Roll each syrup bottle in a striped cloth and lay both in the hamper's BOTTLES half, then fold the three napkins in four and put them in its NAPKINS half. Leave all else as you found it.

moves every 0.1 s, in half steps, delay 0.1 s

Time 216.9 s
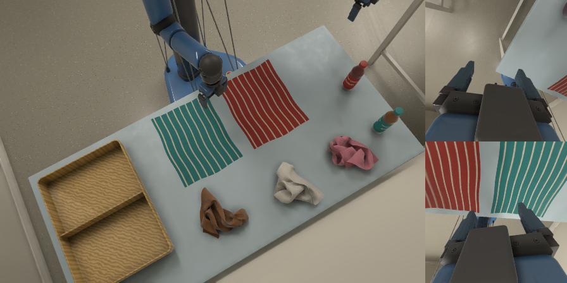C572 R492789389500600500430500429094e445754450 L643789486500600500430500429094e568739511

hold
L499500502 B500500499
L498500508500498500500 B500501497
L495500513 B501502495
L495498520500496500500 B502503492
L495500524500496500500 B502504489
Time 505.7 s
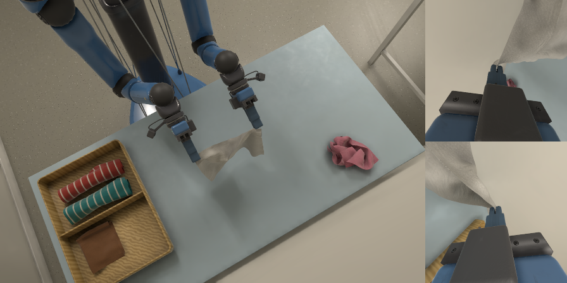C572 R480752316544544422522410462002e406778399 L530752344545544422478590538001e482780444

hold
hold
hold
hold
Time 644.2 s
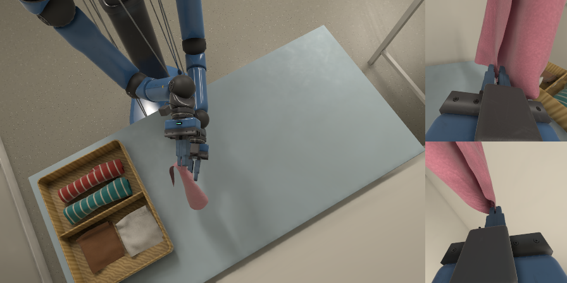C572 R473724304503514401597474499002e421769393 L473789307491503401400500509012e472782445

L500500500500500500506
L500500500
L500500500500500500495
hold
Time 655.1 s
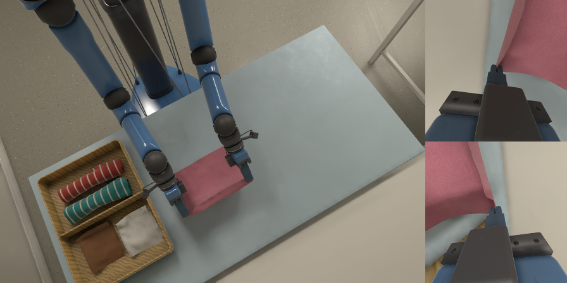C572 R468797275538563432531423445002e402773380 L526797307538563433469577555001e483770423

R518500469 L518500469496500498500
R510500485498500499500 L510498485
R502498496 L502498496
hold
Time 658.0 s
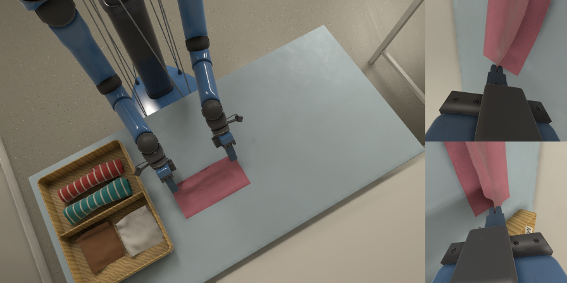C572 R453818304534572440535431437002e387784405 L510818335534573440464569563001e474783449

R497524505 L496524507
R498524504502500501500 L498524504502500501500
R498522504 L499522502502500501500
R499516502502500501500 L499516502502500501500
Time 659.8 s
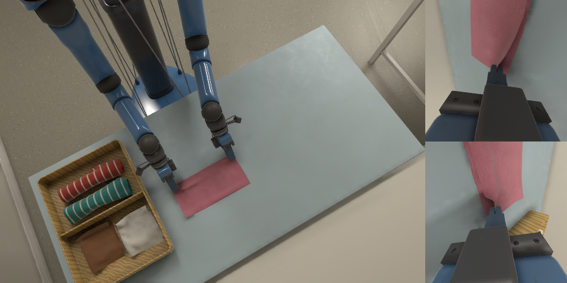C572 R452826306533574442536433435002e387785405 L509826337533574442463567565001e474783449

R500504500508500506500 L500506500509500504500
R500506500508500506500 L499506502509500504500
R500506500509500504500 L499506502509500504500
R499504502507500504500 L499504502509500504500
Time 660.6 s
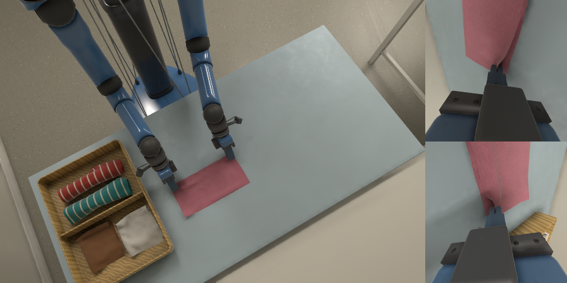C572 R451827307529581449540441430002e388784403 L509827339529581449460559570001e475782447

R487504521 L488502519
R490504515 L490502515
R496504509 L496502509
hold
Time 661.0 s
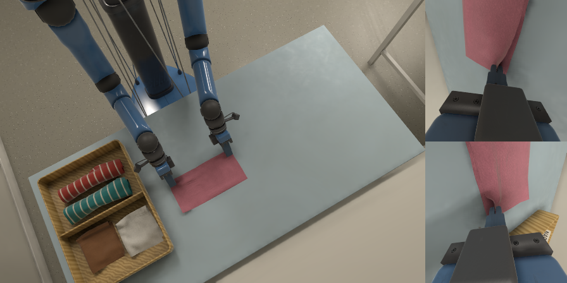C572 R449827311529581448540441430002e386785406 L506827343529581449460559570001e474784451

hold
R496504509 L496502507
R492504516 L493502514
R486504524 L488502523
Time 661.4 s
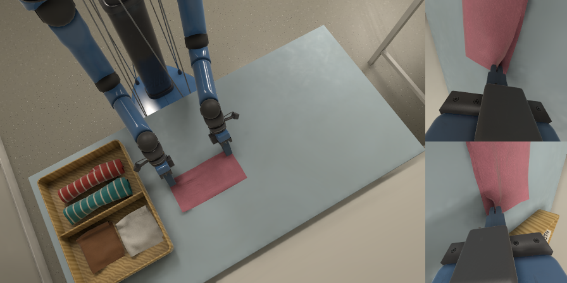C572 R448828312529581449540441430002e385785407 L506827344529581449460559570001e474784452

R483504529 L484502528
R482502531 L482502531
R481502533 L481502533
R481504533 L482502531
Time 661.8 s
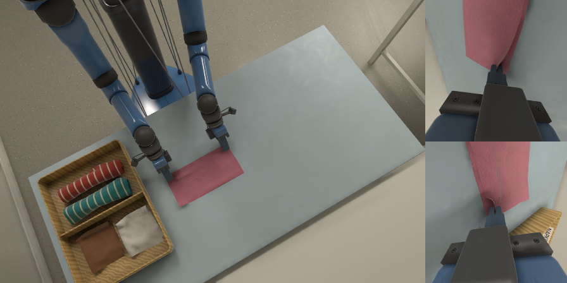C572 R445827317529581449540441430002e382786412 L503827349529581449460559570001e472785458

R483502529 L483502529
R486502524 L487502525
R491504518 L491502518
R495502511 L496502509
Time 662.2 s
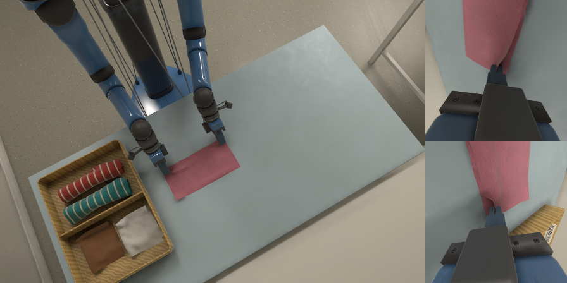C572 R441827324529581449540441430002e377787419 L499827356529581449460559570001e471786465

hold
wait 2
R501502498500500500510 L500500500500500500510
R502500496500500500508 L501498498500500500508
R503498495 L502496496
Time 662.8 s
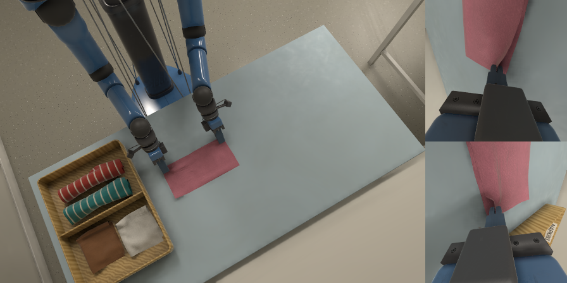C572 R441827325529581449540441430002e377787419 L499827357529581449460559570001e471786466

R503496495500500500513 L503496495502500501513
R501496498 L503494495
R501492498 L502490496
R499486502 L499484502
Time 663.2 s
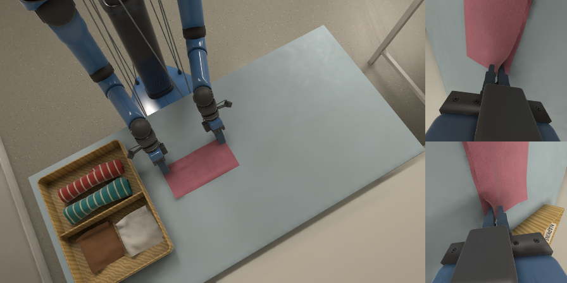C572 R441827324529581449540441430010e377787419 L499827356529581449460558571009e471786464

R496480509 L496480509
R493476514 L490478515
R489476517 L489476517
R490478515 L493478514
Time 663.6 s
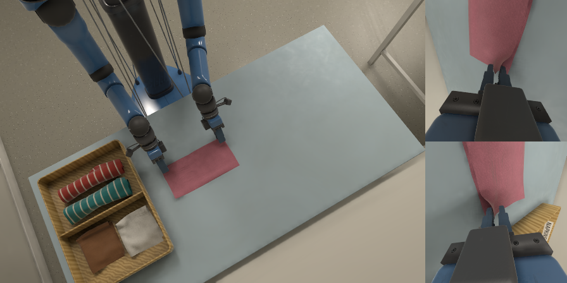C572 R441823325529581449540441430015e377787420 L498823357529581449460558571014e471786466

R494484513 L495482511
R497490505
L499498502
hold
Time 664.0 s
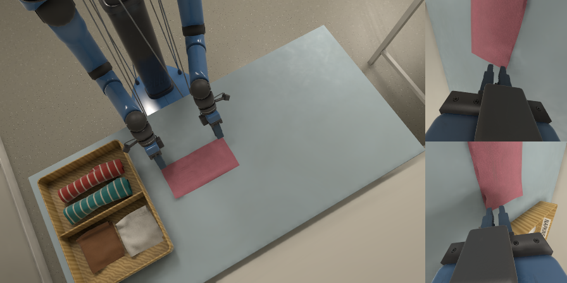C572 R439819328529581449540441430015e375787421 L497819360529581449460558571014e470786467

hold
R506496501503508499500 L504494504499500502506
R513492502507518499503 L510490512501498503512
R519486503510522498500 L516486517
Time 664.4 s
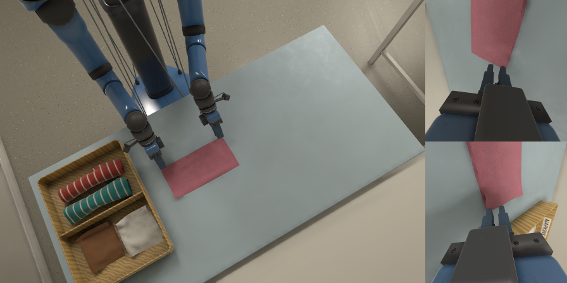C572 R440819328527581449536442427015e377787420 L497818361528581449460558571014e470787468

R522484505511526496504 L521480520501498503518
R529482505511528496500 L524478523503496504500
R532480507513530497500 L528476525503496504513
R532480507513532496500 L529474526503496504500
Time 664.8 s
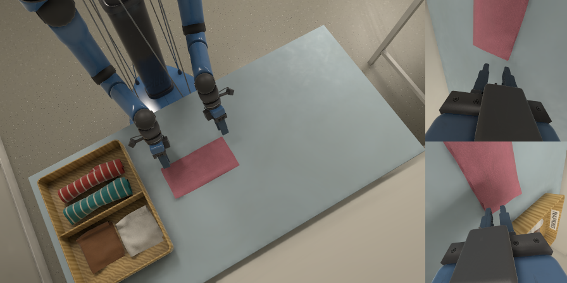C572 R445815329519585451519448417019e383786413 L502814365528583451457556571038e470787470

R535482506513532496503 L531474527503496504506
R535486506513530496500 L529476526503498504500
R537490507513530496500 L530480524504498502506
R538496510513528497500 L531482522504496502500
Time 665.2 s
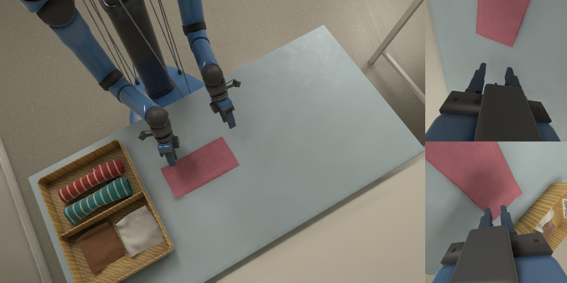C572 R452812330511589455499455411022e390785408 L508809370526584453454554571044e471787470

R538500510513528497503 L532484521503496504506
R540502509513528497500 L535484520
R544502511511528496500 L535484520503498504505
R546502512511528496500 L534486522503496504500
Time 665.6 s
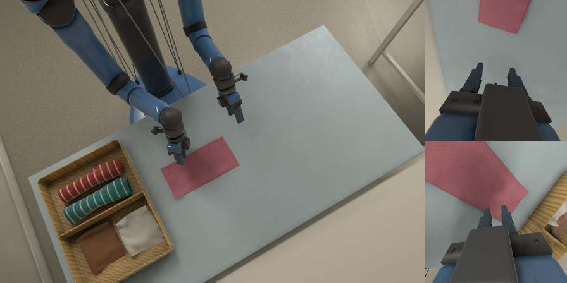C572 R461812332504592462478464409025e399782402 L515805375526586455451552571056e471787469

R546502512513528497503 L536486522503496504506
R547502513513528496500 L536486522
R550502512512528495500 L536486522504498502506
R551502514511526496500 L536486522504496502500
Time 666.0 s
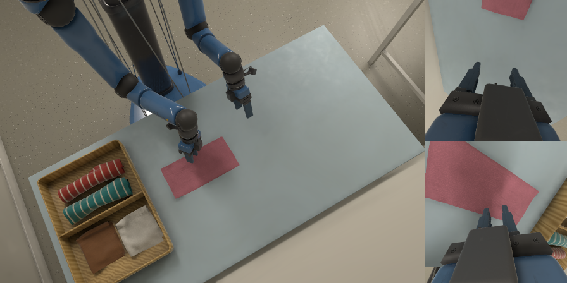C572 R472812335499596471455474414028e411776396 L524802381524587457448549571073e474786467

R551502514511526496503 L538486522503496504505
R551502514512528495500 L537488523
R553502515512528495500 L537490523503498504506
R553504515513528497500 L538490522503496504500
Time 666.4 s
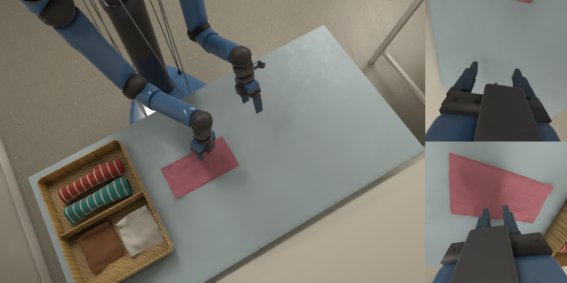C572 R482813338496598479440481422031e419771393 L531800385523588459446546570078e476786465

R555508516513528497500 L538490522503496504505
R559526521512530495500 L539492524504496502500
R564544523512532495500 L544492524504496502504
R563552523513530496500 L540494522503496504500
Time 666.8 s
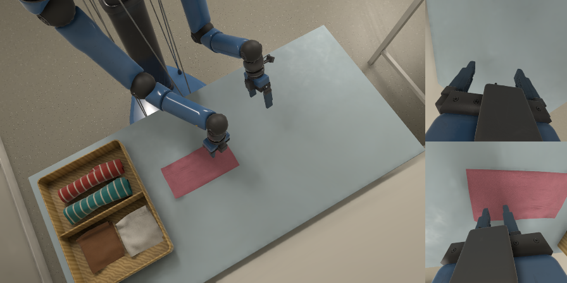C572 R496818343495599490422490439031e432759388 L541797391522590462443543570093e481785462

R553548520512524495500 L533494519
R528530512506514496500 L517498511
R507510504 L504498504
hold
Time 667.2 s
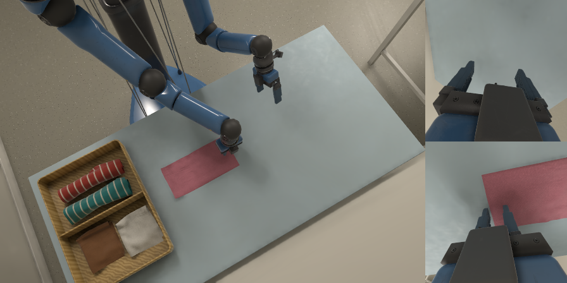C572 R505826346496600498413495451031e439750386 L547797394521591463441542569093e484785462

hold
hold
hold
L501502498
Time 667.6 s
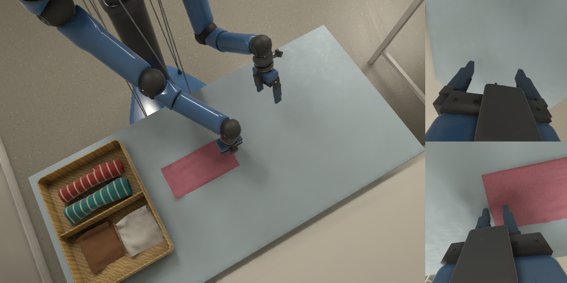C572 R505826346496600498413496451031e439750386 L546796394521591463441542569093e483785461

hold
hold
hold
R500502500
R500508500
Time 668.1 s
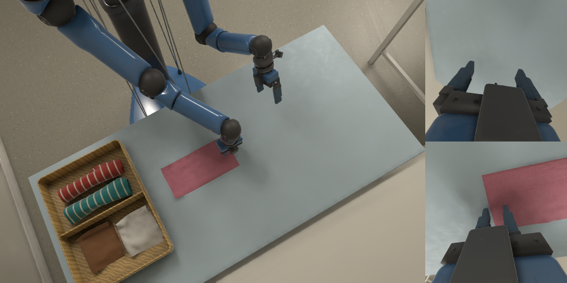C572 R505826346496600498413496451031e439750386 L547797394521591463441542569093e484785461

R500510500
R502512501
R502510501
R502508501
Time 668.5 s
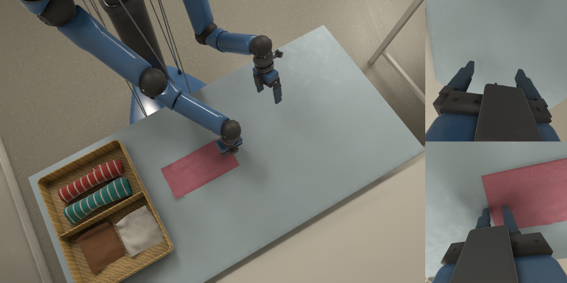C572 R505828346496600498413496451031e440749385 L547797394521591463441542569093e484785461

hold
hold
R498500499500502500496
hold
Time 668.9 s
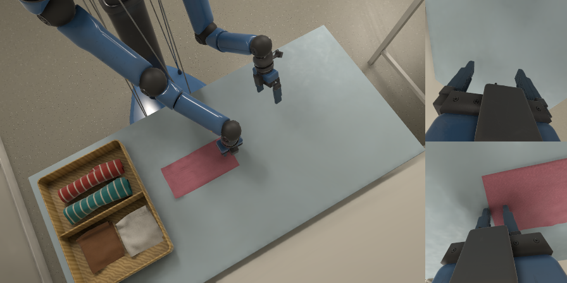C572 R505829346496600498413496451031e440748385 L547797394521591463441542569093e483785461

R500500500500500500500
hold
R499500502500500500490
R498500499500500500490
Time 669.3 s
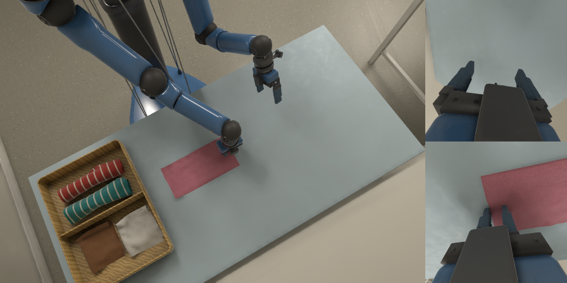C572 R505829346496600498413496451021e441748385 L547797394521591463441542569093e483785461

R496502498500500500497
R495502497
R494502499500500500494
R494502499
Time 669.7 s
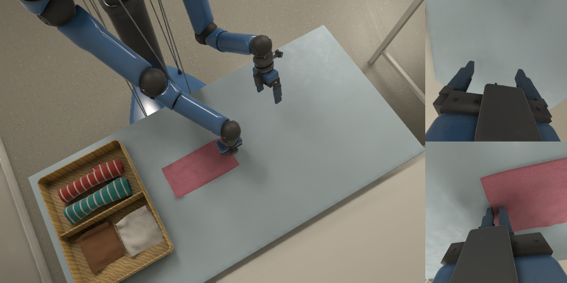C572 R505829346496600498413496451010e440749385 L547797394521591463441542569093e484785461

R495504497500500500496
R495502497
R492506498
R492506498
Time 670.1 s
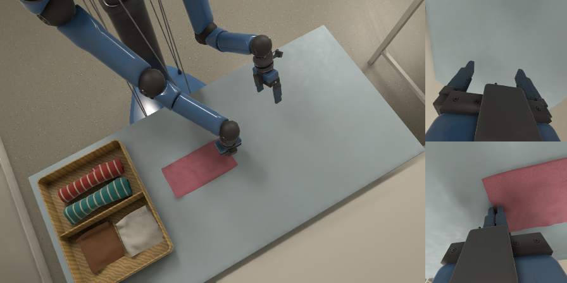C572 R504828345497600497413496451007e439750385 L547797394521590463441542569093e484785461

R492506498
R492506498
hold
R496506500
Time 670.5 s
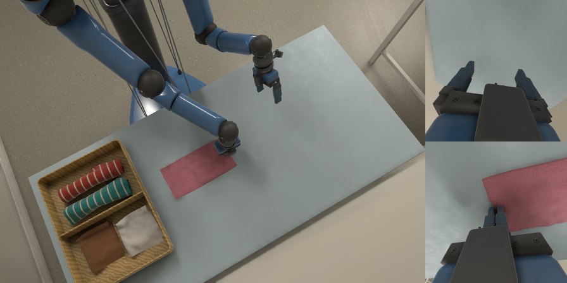C572 R503828345497600497413496451007e438752385 L547797394521591463441542569093e483785461

hold
hold
R495498497
R492488498499500502500
R490480497498500504500
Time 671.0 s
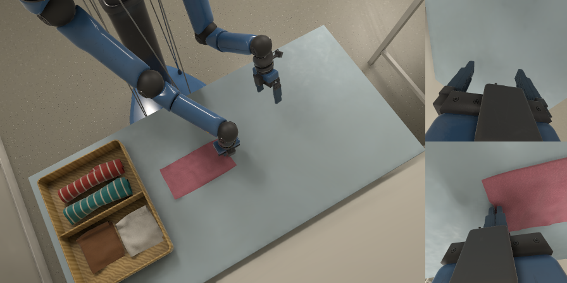C572 R502828344496600497413496451005e437752385 L547797394521591463441542569093e483785461

R491476496498500504500
R491472496497500505495
R491474496497500505500
R493478496498500504500
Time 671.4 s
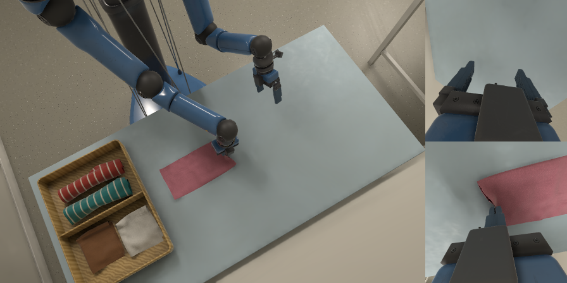C572 R500822344493600495413491451003e436754386 L547797394521591463441542569093e484785461

R495484497498500504500
R496490498
hold
R500500500
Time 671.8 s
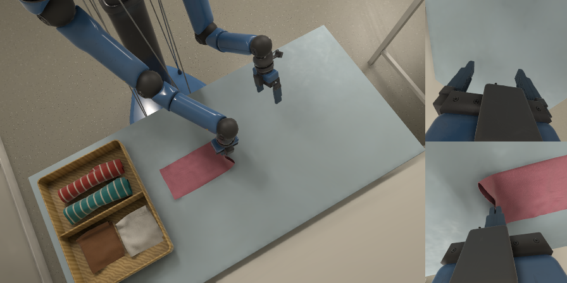C572 R499820343491599495413490451002e436754386 L547797394521591463441542569093e484785461

hold
hold
hold
R487482494501500498500
R475464487502500496500
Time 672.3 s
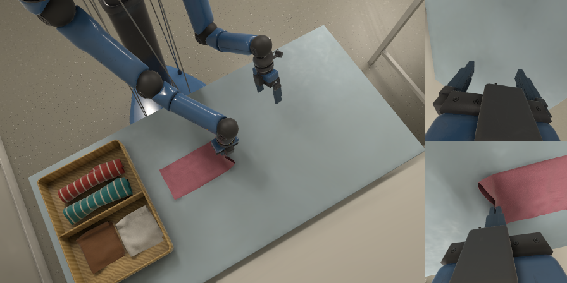C572 R499818342492600495413490451002e435755386 L547797394521591463441542569093e484785461

R464456482503500495500
R460454478505500494500
R459462479505500494500
R462474478504500493500
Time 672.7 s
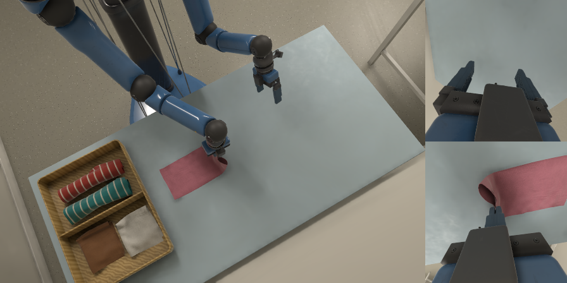C572 R492809338496600498413496451002e429760385 L547797394521591463441542569093e484785461

R463480479504500491500
R464480482506500492500
R463482479506500492500
R462486478504500491500
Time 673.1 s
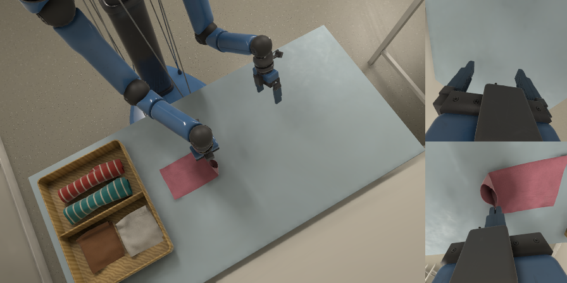C572 R484805334503600501413503451002e422764383 L547797394521591463441542569093e484785461

R462488478504500491500
R460492478504500491500
R458498477507500490500
R454504475507500490500
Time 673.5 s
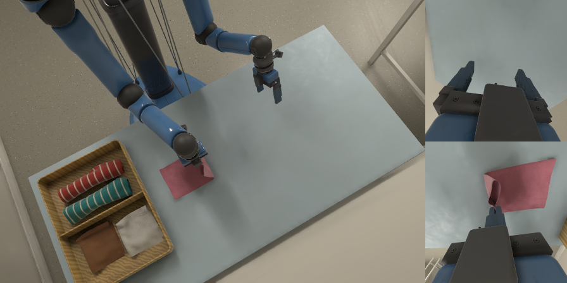C572 R474803328511599506414512451002e414767380 L547797394521591463441542569093e484785461

R452510476506500487500
R451512473506500487500
R451514473506500487500
R453516474505500489500
